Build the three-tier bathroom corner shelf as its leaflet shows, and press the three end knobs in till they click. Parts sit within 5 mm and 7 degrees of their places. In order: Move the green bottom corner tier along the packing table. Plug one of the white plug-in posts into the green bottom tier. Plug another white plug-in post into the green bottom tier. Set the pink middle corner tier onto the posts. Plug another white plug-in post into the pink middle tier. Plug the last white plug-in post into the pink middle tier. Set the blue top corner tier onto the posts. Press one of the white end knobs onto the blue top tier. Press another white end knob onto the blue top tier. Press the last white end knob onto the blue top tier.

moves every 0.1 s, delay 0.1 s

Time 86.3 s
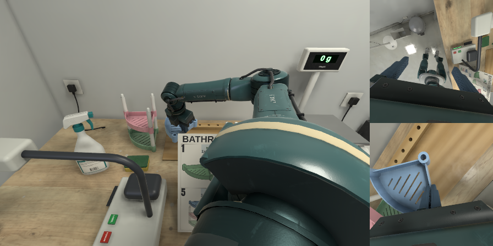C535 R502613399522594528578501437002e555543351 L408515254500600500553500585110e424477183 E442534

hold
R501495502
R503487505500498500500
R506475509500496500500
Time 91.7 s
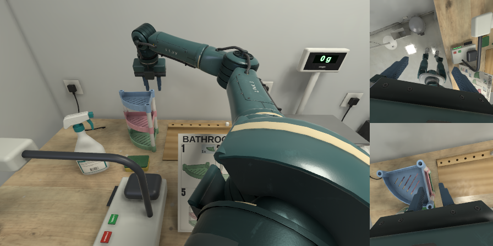C535 R475570415498592540600500505037e542535355 L408515254500600500553500585110e424477183 E442534

R550510514508502500500
R549516513506506499500
R548520513505509499500
R547523514505509499500
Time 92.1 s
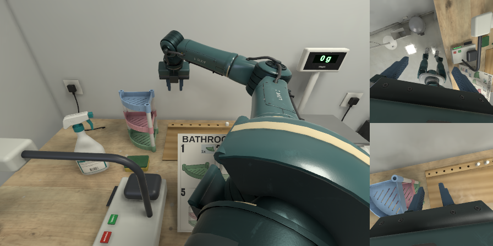C535 R497574421501587550600500499037e558540350 L408515254500600500553500585110e424477183 E442534

R546525514505510499500
R545525513505510499500
R545525513505509499500
R545526513505509499500e517507488
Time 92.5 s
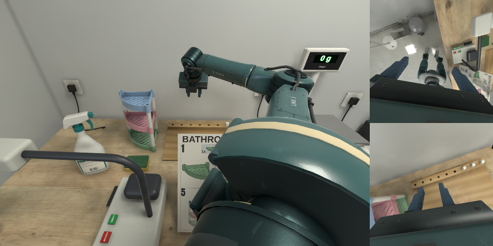C535 R517585426510583556599499485037e568543344 L408515254500600500553500585110e424477183 E442534

R545527512505510499500e514506490
R544527511504510499500e512506490
R545527510505509499500
R545526510505509499500
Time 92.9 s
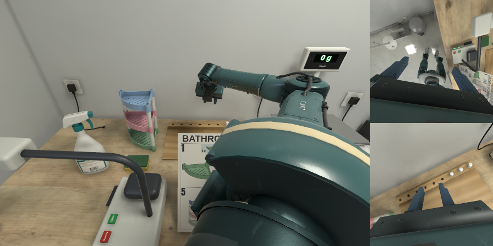C535 R537596432519578559596499471037e574545340 L408514254500600500553500585110e424477183 E442534

R546527509505510499500
R546527508505510498500
R546527506505510497500
R545527506505510497500
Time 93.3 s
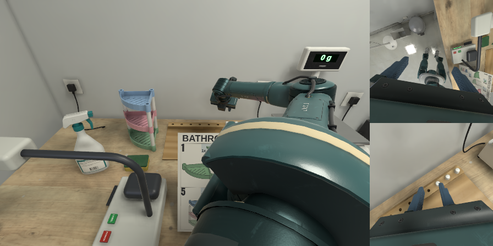C535 R557608435529573561590500457037e575545339 L408514254500600500553500585110e424477183 E442534

R544526505504509497500
R543525504504509498500
R538522503504508498500
R529517502503506498500
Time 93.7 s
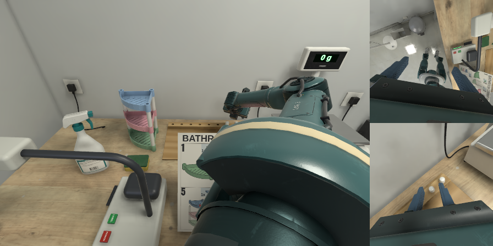C535 R576620437540568561583500445037e572545342 L408514254500600500553500585110e424477183 E442534

R517511501502504499500
R507505500
hold
hold
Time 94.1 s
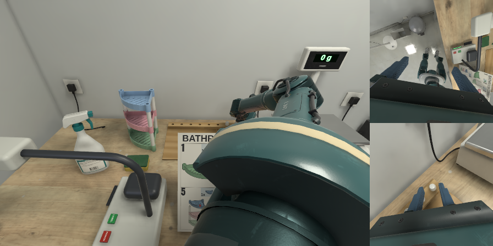C535 R583624437544566560581500441037e569545343 L408514254500600500553500585110e424477183 E442534

R504508504
R508516509500500499500
R507518511
R506517510
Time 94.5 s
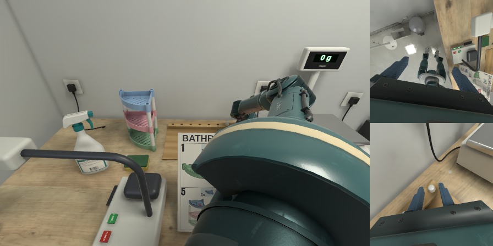C535 R585629440545566560581499441037e562547348 L408514254500600500553500585110e424477183 E442534

R504511505
hold
R500500500
R499499500500500500463
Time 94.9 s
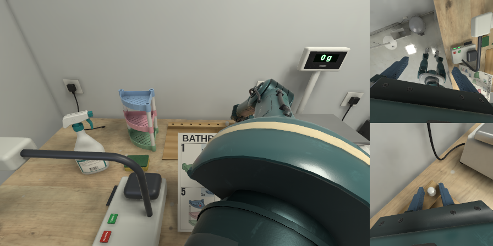C535 R586632442545566560581499441037e557550350 L408514254500600500553500585110e424477183 E442534

hold
R500500500
hold
hold
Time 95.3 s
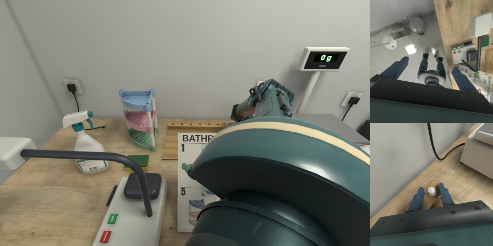C535 R586632442545566560581499441031e557550350 L408514254500600500553500585110e424477183 E442534

hold
hold
hold
R500499500
R500490499
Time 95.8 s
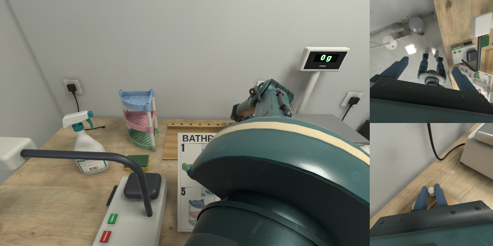C535 R586632442545566560581499441020e557550350 L408514254500600500553500585110e424477183 E442534

R499480498
R491473492499501501500e528485487
R481470485498502502500e529483484 Le500497499
R474467480498502502500e528485482
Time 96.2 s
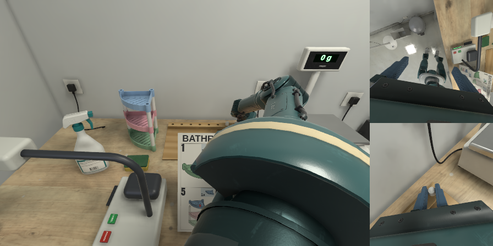C535 R583624439545567559580499440020e568545344 L408515254500600500553500585110e424477183 E442534

R468462477498502502500
R465461477498503502500
R465465478497503502500
R462467479
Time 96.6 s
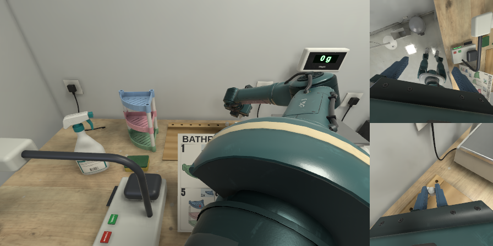C535 R569607430545570556578500437020e577541338 L408515254500600500553500585110e424477183 E442534

R459469481498500501500
R457471483500496500500
R455472485503493499500
R453473486504492498500
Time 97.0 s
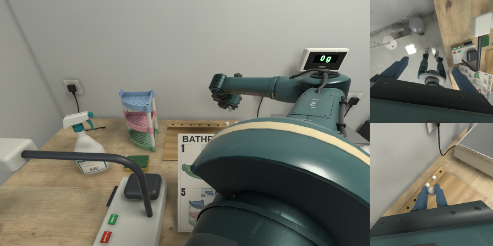C535 R552593422542570557580501440020e578540337 L408515254500600500553500585110e424477183 E442534

R452475488504491497500
R451476489504491497500
R450476489504491497500
R451477489504491497500
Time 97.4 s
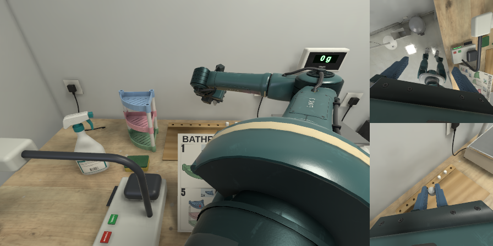C535 R530582417537564567587501451020e572541341 L408515254500600500553500585110e424477183 E442534

R450478488504491498500
R449480487505491498500
R449483485505490498500
R449486483503490498500
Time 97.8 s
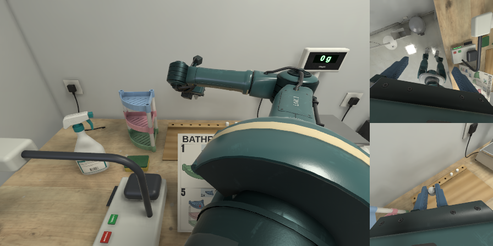C535 R508572411529558576593501464020e562542348 L408515254500600500553500585110e424477183 E442534

R448489481502490498500e470500514 Le500500500
R448493479499489499500
R448496477495487501500
R450502475493487501500
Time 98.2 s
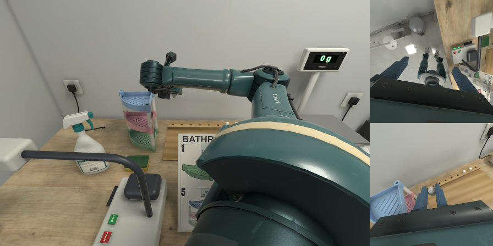C535 R486568403517557580598499480020e549542353 L408515254500600500553500585110e424477183 E442534

R452503475493487501500
R462504480494490501500
R473504485496493501500
R486503492
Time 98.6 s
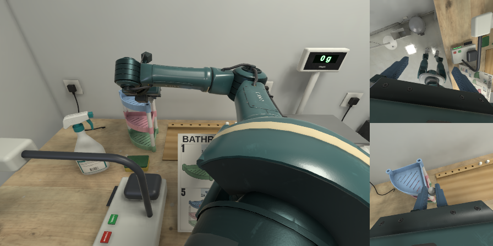C535 R467569393503565576600500496020e539543355 L408515254500600500553500585110e424477183 E442534

hold
R500500500500499500500
hold
hold
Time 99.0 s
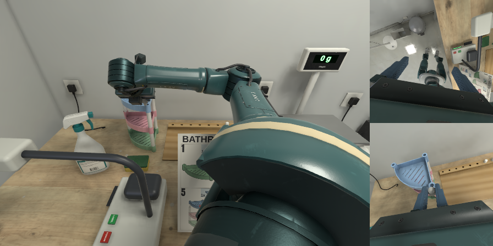C535 R465570392501565576600500499020e538543355 L408515254500600500553500585110e424477183 E442534

R500502507
R500503515
R501504518
R500504516
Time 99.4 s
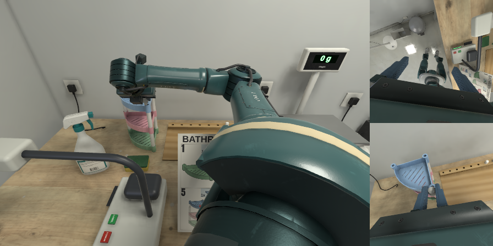C535 R465571396501565576600500499020e539543355 L408515254500600500553500585110e424477183 E442534

R500505510
R500507503
R500508500
R500509500
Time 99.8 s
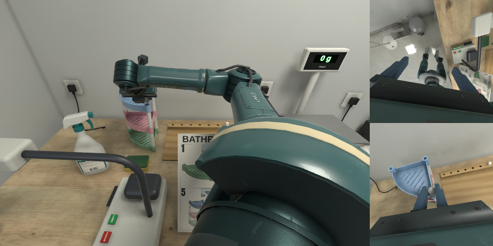C535 R465573399501565576600500499020e539544355 L408515254500600500553500585110e424477183 E442534

R500508500
R500507500
R500508500
R500511501
